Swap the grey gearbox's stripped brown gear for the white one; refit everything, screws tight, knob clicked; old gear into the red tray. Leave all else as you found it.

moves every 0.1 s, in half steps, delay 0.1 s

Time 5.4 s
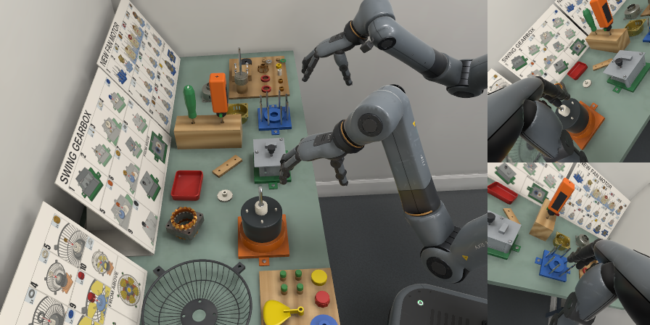C544 R546687523501600500406501534096t517487622i529606624m506607625r482607621e640692522 L527680427500600501594500466096t517513622i529394623m506393625r482393621e592704389

hold
R500496500 L500496500
R500484500e500484500 L500484500e500484500
R500470500e501468498 L500470500e501470498
R501458498e500460500 L501458498e500460500
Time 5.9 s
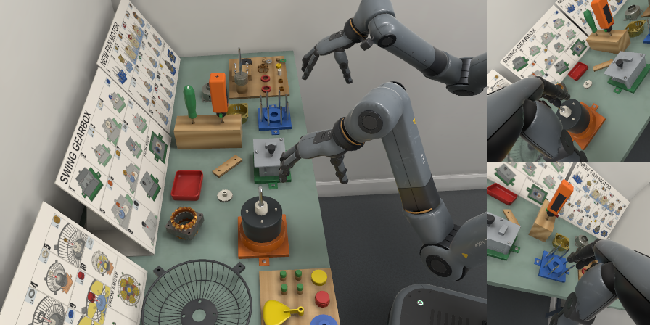C544 R546684523501600500406501534096t517487622i529606624m506607625r482607621e640689522 L527676427500600501594500466096t517513622i529394623m506393625r482393621e592701390

R501450498e496458502 L501450498e493456505
R500450500e495456503 L500450500e493456505
R500458500e499460502 L499458502e499460502
R500462500e500462500 L500462500e500460500
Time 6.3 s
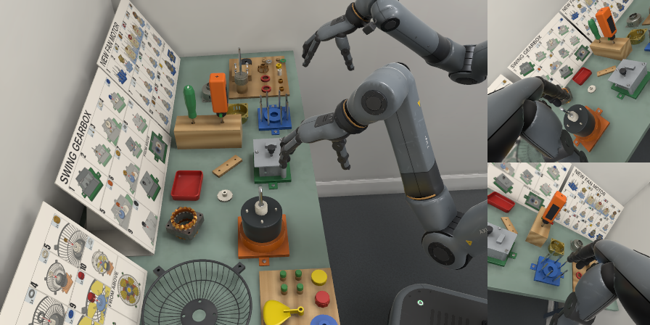C544 R546673523501600500406501534096t517487622i529606624m506607625r482607621e639679522 L527666427500600501594500466096t517513622i529394623m506393625r482393621e591691390

R500462500e501462498 L501462498e501462498
R500460500e500460500 L501460498e500460500
R500460500e500460500 L500460500e500460500
R500460500e500460500 L500460500e500460500
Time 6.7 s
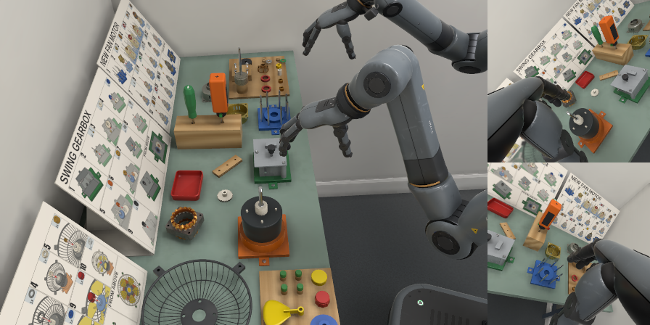C544 R546664523501600500406501534096t517487622i529606624m506607625r482607621e639670522 L527657427500600501594500466096t517513622i529394623m506393625r482393621e591682390

R500462500e501462498 L500464500e501462498
R501468498e504464498 L500468500e505464497
R501480498e508470496 L500478500e511472493
R500492500
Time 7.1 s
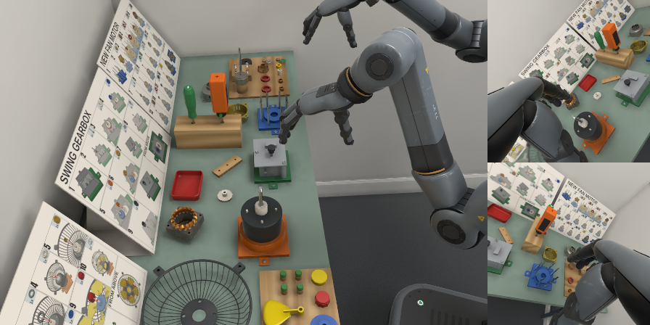C544 R546658523501600500406501534096t517487622i529606623m506607625r482607621e640663522 L527650427500600501594500466096t517513622i529394623m506393625r482393621e592675390

hold
hold
hold
hold
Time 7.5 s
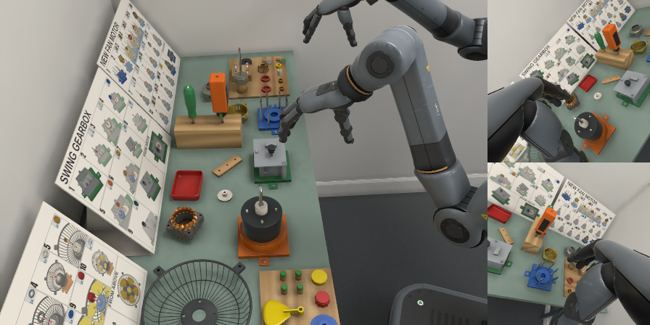C544 R546658523501600500406501534096t517487622i529606623m506607625r482607621e640662522 L527650427500600501594500466096t517513622i529394623m506393625r482393621e592675389

R501498498
Rr500497501
Rr502477499
Rr505443481
Rr504441456
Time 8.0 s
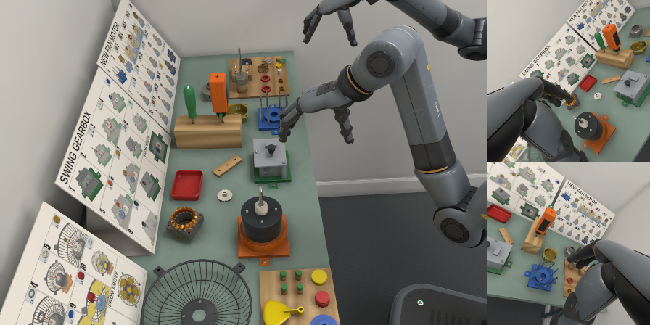C544 R546657523501600500406501534096t517487622i529606623m506607625r484590622e640662522 L527650427500600501594500466096t517513622i529394623m506393625r482393621e592675389

Rr502463451
hold
Rr500499489
Rr500500495
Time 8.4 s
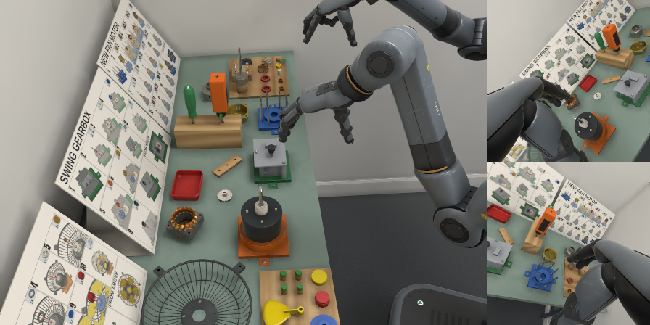C544 R546657523501600500406501534096t517487622i529606623m506607625r487540571e640662522 L527650427500600501594500466096t517513622i529394623m506393625r482393621e592674390

Rr500501496
Lm500510501r500504501
Rr500500499 Lm500534493r502523500
Li500501500m500555472r505557482
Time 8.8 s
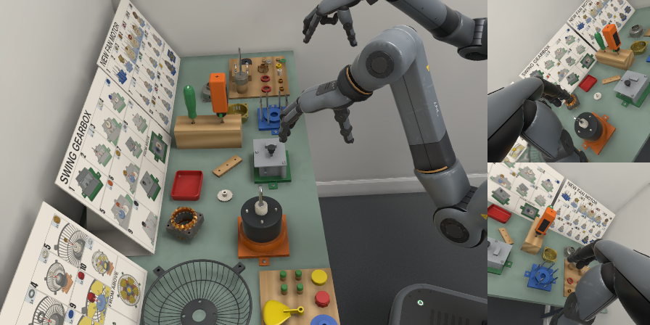C544 R546657523501600500406501534096t517487622i529606623m506607625r487540567e640662522 L527650427500600501594500466096t517513622i529394623m506400625r482396622e592674390

Lm500548458r504559456
Lm500526463r502537451
hold
Lm500502493
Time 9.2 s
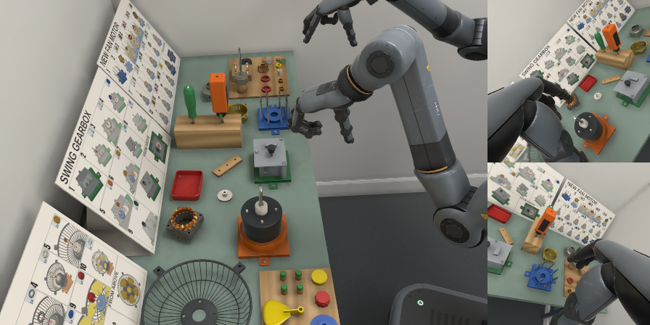C544 R546657523501600500406501534096t517487622i529606623m506607625r487540567e640662522 L527650427500600501594500466071t517513622i529395624m506456582r487460576e592674390

Lm500500495r500500495
R498500499500498500500t500504501i500497501m500496500 L502500501503498500500t500496501i499509501r500499496
R496500499500490500500t500509502i499491501m500491500 L502504507507496501500t500491502i499510502e508504493
R491502498500482500500t500510501i499489501m500488500 L503508515514492501500t500490501i499508501e513508487
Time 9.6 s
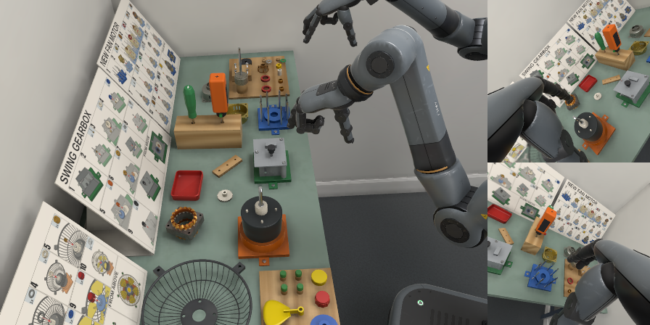C544 R545658523501600500405501532096t517490623i529604624m506605625r487540567e640662522 L527650427500600502594501467066t517510623i528401624m506456575r487460568e593675389

R484504498500474500500t500512501i499488500m500488500 L504512521523488500500i500505500e522512482
R480504497500468500500t500512500i499489500m500488500 L504516527528486500500t500495500e529514477
R478502495500466500500t500505500i500498500m500498500 L505518529530484501500t500495501i500505501r500500499e534516471
R478502495499464502500t500500499i500500499m500499500 L505518529533482501500t500498500i500501500r500501500e535516466
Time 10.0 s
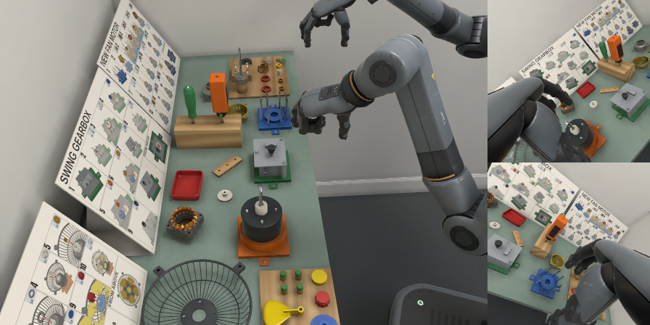C544 R542658522501600500401501511068t517504624i527588625m506589625r487540567e638660524 L528653433499598520597506477052t517501623i528408625m506456575r487459567e599678384

R480504497499464502500t500503500i500498500m500497500 L505518529533484501500e535514466
R480504497502464501500t500514500i500493500m500493499r500500499 L506520531531484499500e536512465
R480504497502464501500t500501500i500498500m500499500 L506520531531482499500i500499500e536510465
R479504494499464502500t500499500i500499500m500499500r500500501 L506518531532482502500r500499500e536510465
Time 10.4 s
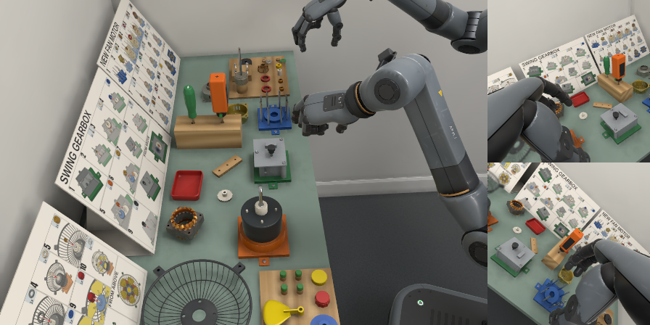C544 R537659521501600501401501483057t517512624i527585625m506585624r487540566e635658525 L528657441495590542599510492051t517499623i528409625m506456575r487460567e606681377

R478506495500466500500i500501500m500501500r500500501 L506518531532484502500e536508465
R478504495500466500500 L506520531531484499500e533504465
R480504497500464500500 L506522531531484499500e532502469
R480504497500464500500 L506522531533484501500e532502472
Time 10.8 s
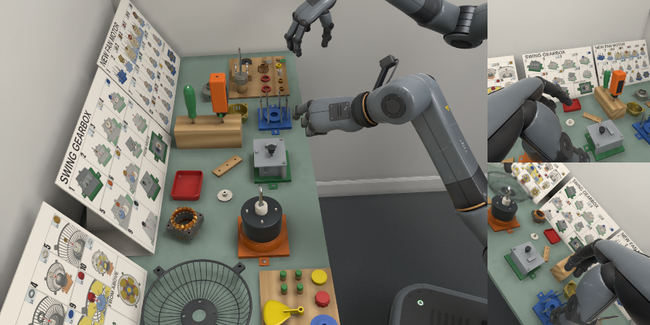C544 R532660520501600501410501457062t517508624i527586625m506586624r487540567e629654526 L529661448487578561599510508051t517499623i528408625m506456575r487459567e613682370

R480504497500464500500 L508520532533484501500e529502477
R478504495499464502500 L506520531530484501500e527500483
R478504495499466502500 L506520531530482501500e524500489
R478504495500466500500 L508520532531482499500e525500494
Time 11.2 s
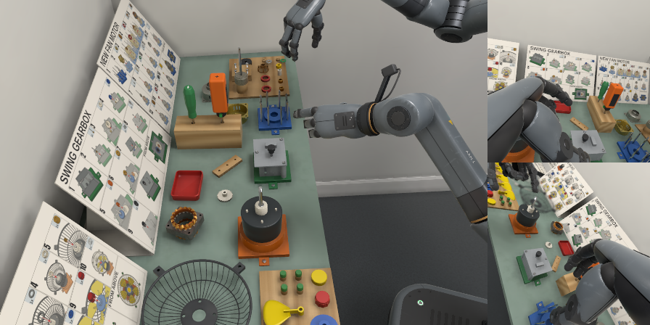C544 R527662519500600500425500433062t517508624i527586625m506586624r487540567e622649526 L530665456478561576597507523051t517499623i528408625m506456575r487459567e619682366

R478504495500464500500 L508520532531484499500e522500497
R478504495500464500500 L506518528527486501500e517498501
R480504497500466500500 L504512521520490501500e512500502
R480504497502466501500 L503508512513494500500e506500502
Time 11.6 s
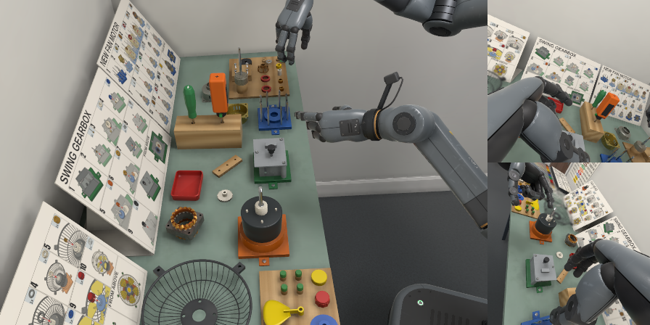C544 R523663518500600500446500416062t517508624i527586625m506586624r487540567e613643525 L531668462468544584594502535051t517499623i528408625m506456575r487459567e623682366

R478504495502464501500 Le503500500
R478504495500464500500 L500500500503500500500
R481504495500466500500
R482504496500470500500
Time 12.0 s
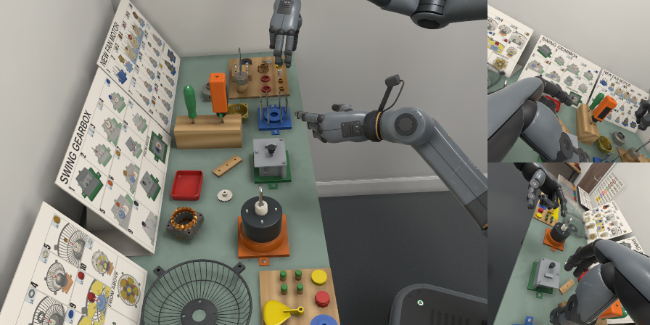C544 R518664518500600500471500404062t517508624i527586625m506586624r487540567e603635521 L531669464467541585593500536051t517499623i528408625m506456575r487459567e623682366

R487502497500478500500
R491500498502486501500
hold
hold
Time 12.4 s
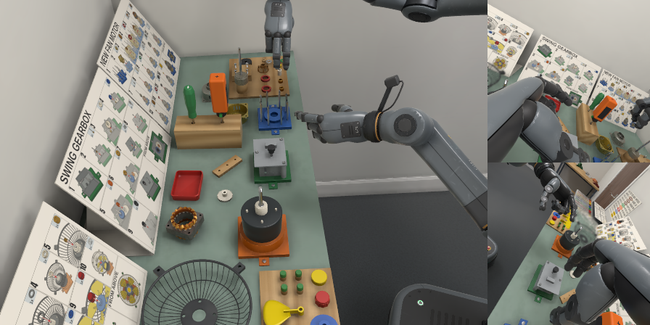C544 R515664517500600500486500401062t517508624i527586625m506586624r487540567e598631519 L531669463467541585593500536051t517499623i528408625m506456575r487459567e623682366

hold
B502500501
B511500504
B525500508
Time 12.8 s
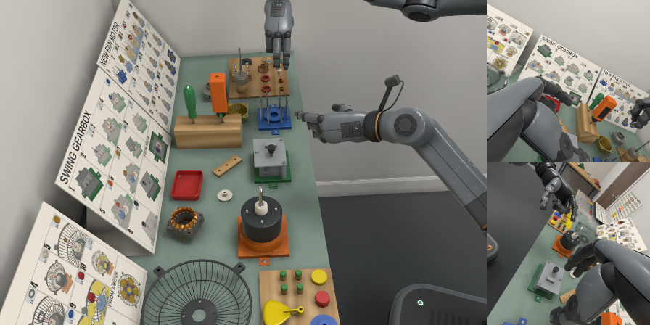C544 R515664517499600500486500401062t517508624i527586625m506586624r487540567e596631519 L531669463467540585593500536051t517499623i528408625m506456575r487459567e622682367

B539500513
R488510503500500497500 B549501517
B553501519
R496502499 B552501517
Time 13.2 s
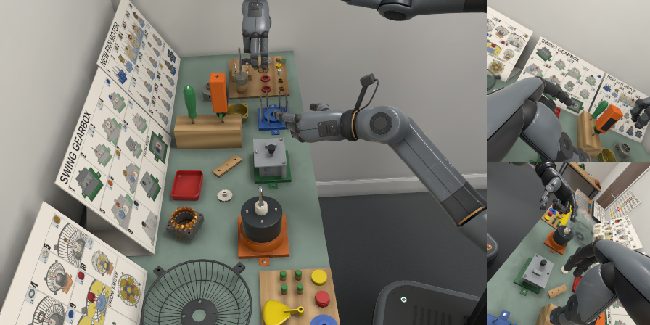C544 R493664517500600500490500400062t517508624i527586625m506586624r487540567e572631523 L511669464463541584591500541051t517499623i528408625m506456575r487459567e605682372

L504498498 B545501514
B534500511
B520500505
hold
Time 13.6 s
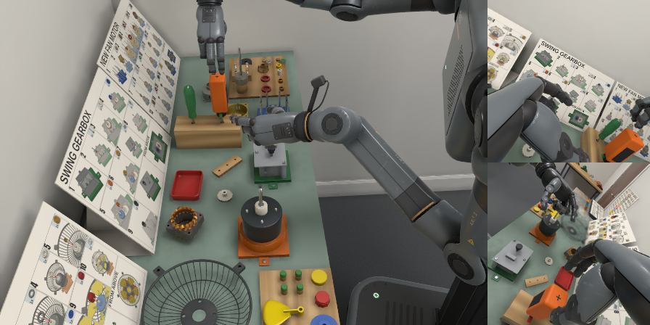C544 R471665516500600500494500400062t517508624i527586625m506586624r487540567e554631525 L492669464460541582590499544051t517499623i528408625m506456575r487459567e592682375

hold
hold
hold
hold
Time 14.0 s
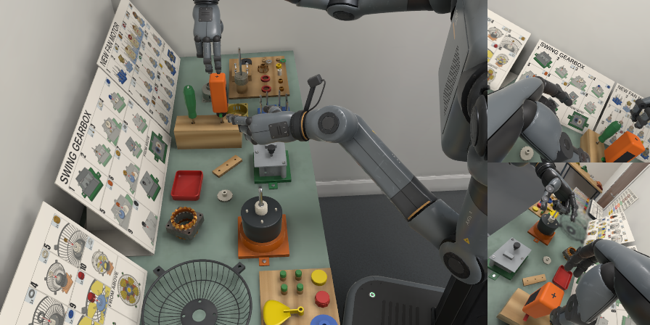C544 R472664516500600500494500400062t517508624i527586625m506586624r487540567e554631525 L493668464460540582590500544051t517499623i528408625m506456575r487459567e592682375

hold
hold
hold
R504518498
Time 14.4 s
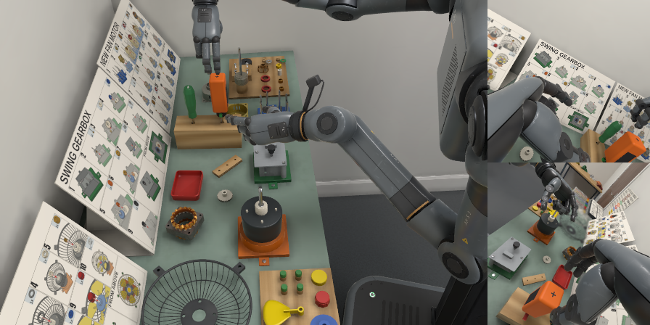C544 R472664516500600500494500400062t517508624i527586625m506586624r487540567e554631525 L492669464460541582590500544051t517499623i528408625m506456575r487459567e592682375

R501540498
R498556499498498499500
R498564499
R501566498498498499500
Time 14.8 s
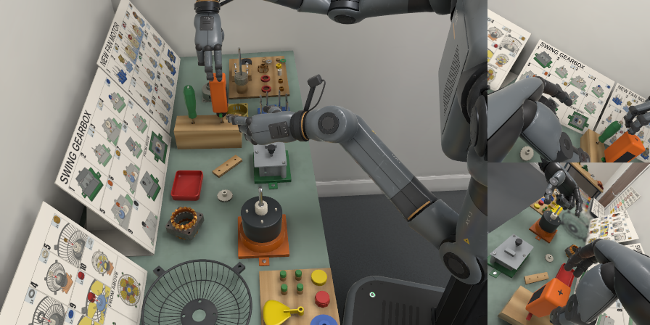C544 R472674516500600499495499400062t517508624i527586625m506586624r487540567e554634523 L492669464460541582590500544051t517499623i528408625m506456575r487459567e592682375

R501562498t500503500i500497500m500497500
R501548498500498500500t500505500i499495500m500495500
R500536500i500495500
R500518500t500504500i500495500m500495500
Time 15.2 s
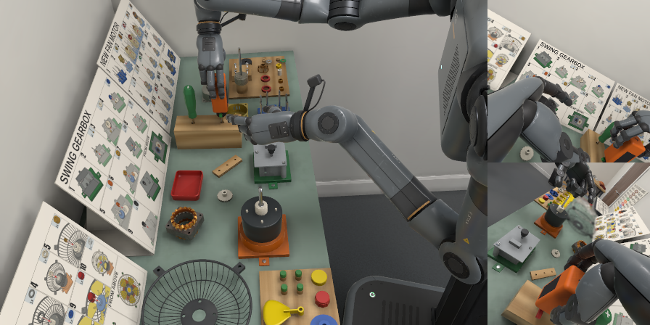C544 R472686515501600499497499400055t517511624i527582625m506583624r487540567e553636521 L492669464460541582590500544051t517499623i528408625m506456575r487459567e592682375

R500506500t500504500i500495500m500495500
Rt500504500i500495500m500495500
Rt500504500i500495500m500495500
Rt500504500i500495500m500496500
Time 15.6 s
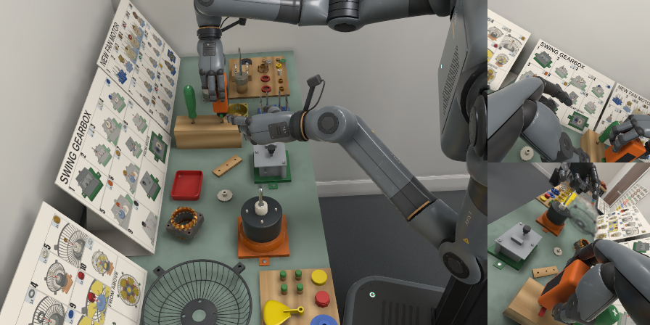C544 R472688516501600499497499400045t517516624i526576625m506577624r487540567e554636520 L492669464460541582590500544051t517499623i528408625m506456575r487459567e592682375

Rt500504500i500495500m500496500
Rt500504500i500501500m500496500
Rt500505499i500497499m500498499
Rt501518496i499491498m500493498r500500498
Rt502529492i499484497m500487496r500500497
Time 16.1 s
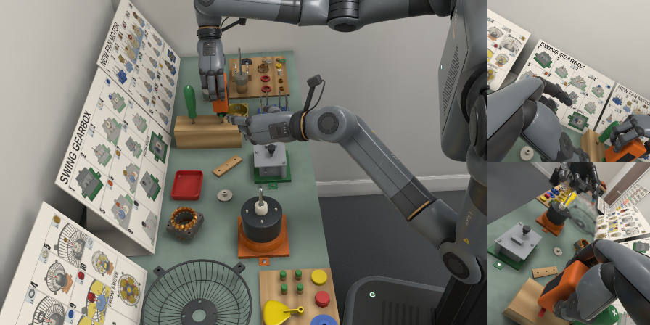C544 R472688516501600499497499400038t517519623i526573624m506574624r487540566e554636520 L492669464460541582590500544051t517499623i528408625m506456575r487459567e592682375

Rt503533490i499483496m500485495r500500497
Ri498481496m500483495r500500497
R500494500t504533490r500500497 L500502500
R500476500r500500497 L503510500e497500490
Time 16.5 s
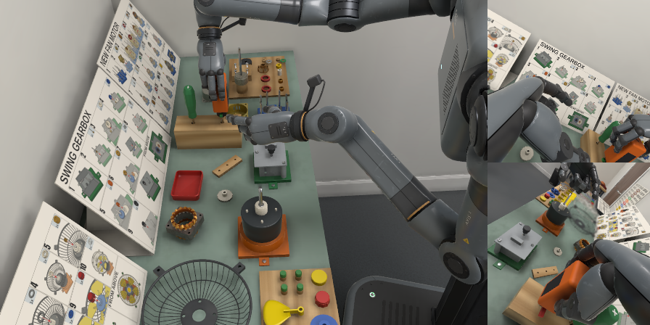C544 R472688515501600499496499400036t516520623i526572625m506572624r487540562e554636520 L492669464460541582590500544051t517499623i528408625m506456575r487459567e592682375

R500454500t504534489r500500497 L507518498e497500482
R501436498 L507520498e496498479
R501426498r500501497 L505516497e494498482
R501424498 L502508497e494500488
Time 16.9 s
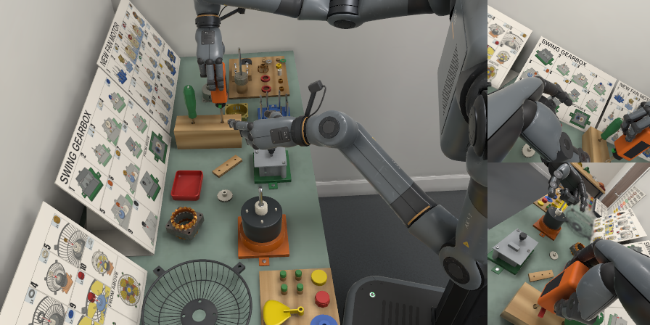C544 R472675515501600499496499400036t516520624i526572625m506572625r487540559e554634523 L493673464460541582590500544051t517499623i528408625m506456575r487459567e591681371

R502430497
R506446487500508500500t505534489r500501499
R510464475498518499500
R513482467498526499500
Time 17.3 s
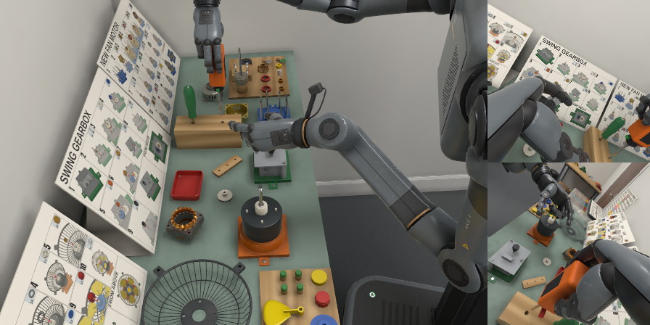C544 R473664513501600499490499401036t517520624i526572625m506572625r487542557e556635525 L493674464460541582590500544051t517499623i528408625m506456575r487459567e591681370

R516492461501532498500
R516496457500536500500 L501500498
R516496454500536500500
R516498454500536500500
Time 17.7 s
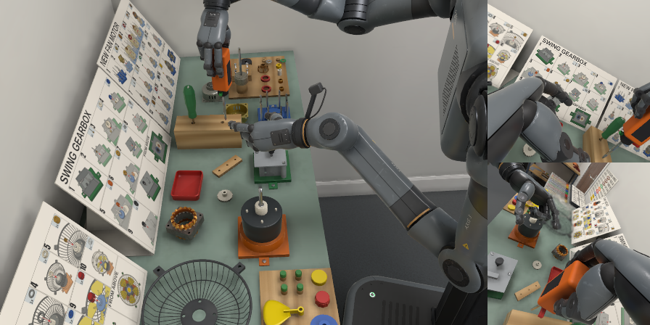C544 R476663504501600499464500407036t517520624i526572625m506572625r487542557e564645527 L493674464460541582590500544051t517499623i528408625m506456575r487459567e591681370

R516498454498536499500
R516496454498534499500
R516496454500534500500
R516498454500536500500
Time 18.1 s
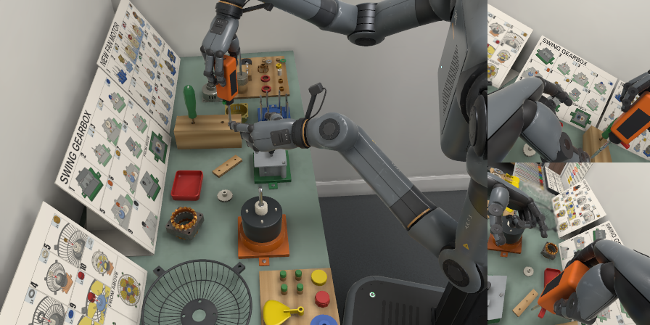C544 R480663494501600499440500420036t517520624i526572625m506572625r487542557e570652526 L493674464460541582590500544051t517499623i528408625m506456575r487459567e591681370

R516498454500536500500
R516496454500534500500
R515496456498534499500
R515496456498534499500
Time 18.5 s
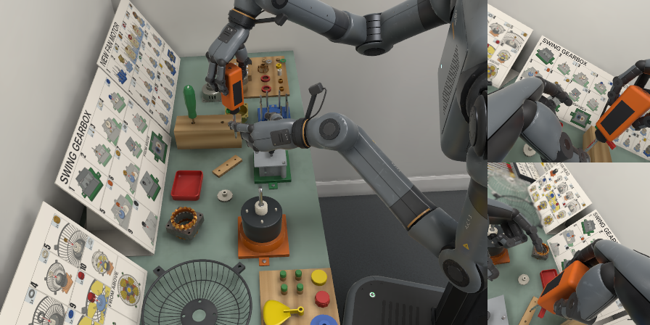C544 R483662484501600499421500439036t517520624i526572625m506572625r487542557e574658523 L493674464460541582590500544051t517499623i528408625m506456575r487459567e591681370

R514498460500530500500
R511496470500524500500
R509496479500516500500
hold
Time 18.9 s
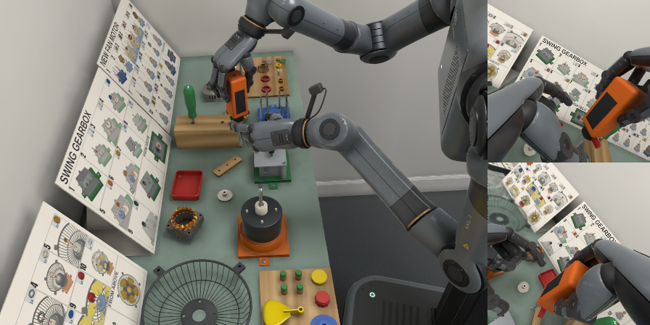C544 R486662477501600498411500455036t517520624i526572625m506572625r487542557e575661520 L493673464460541582590500544051t517499623i528408625m506456575r487459567e591681370

R501498498
hold
hold
L490506515e475500503
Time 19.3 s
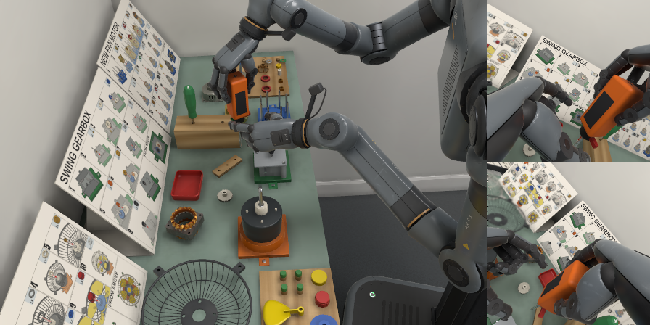C544 R486662477501600498410500456036t517520624i526572625m506572625r487542557e575661520 L493674464460541582590500544051t517499623i528408625m506456575r487459567e591681370

L478512531e448500505
L469516539e429498505
L468516541e423496503
L469514529e433492500
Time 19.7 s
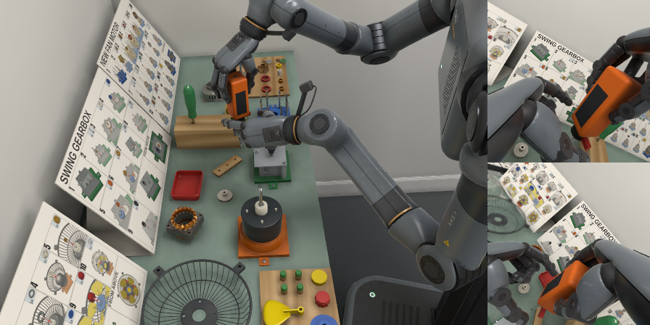C544 R486662477501600499410500455036t517520624i526572625m506572625r487542557e575661520 L487677472460541582590500544051t517499623i528408625m506456575r487459567e577681371

L475510516e458494502
L479504501e479496501
L481500492
L488498493
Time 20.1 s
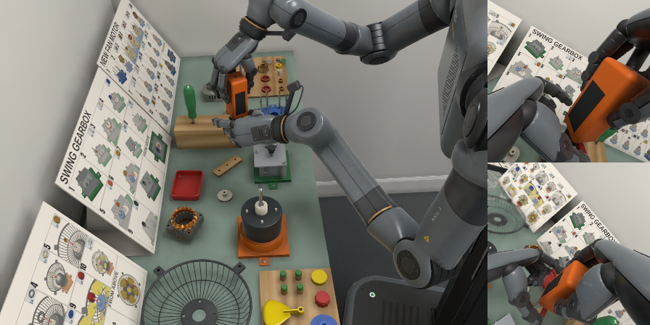C544 R486662477501600498410500455036t517520624i526572625m506572624r487542557e575661520 L482678473460540582590500544054t517503623i528408625m506456575r487459567e570680371

Lt500496501
Lt500497501
hold
L504498498t500496501
L520496498
